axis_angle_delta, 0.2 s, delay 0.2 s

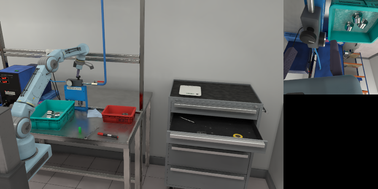R 671 -92 375, -1 26 -96, -93 -35 -9, 72. Base. Camera -1007 -864 899, 92 16 -35, 17 -98 1

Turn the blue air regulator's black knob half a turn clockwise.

position: 1.4 0.6 -1.7; gripper: 6.0
